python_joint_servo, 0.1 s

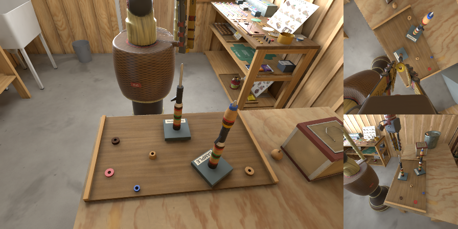R joints -30 9 6 101 4 62 -52, 489 282 404, 1 7 -100, 98 -17 -1, 27. Torso joints 264. Camera 1018 332 622, -72 -10 -69, -18 98 4
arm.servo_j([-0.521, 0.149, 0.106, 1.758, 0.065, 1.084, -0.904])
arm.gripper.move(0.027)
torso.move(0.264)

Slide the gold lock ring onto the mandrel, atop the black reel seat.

arm.servo_j([-0.519, 0.149, 0.111, 1.765, 0.065, 1.072, -0.906])
arm.gripper.move(0.022)
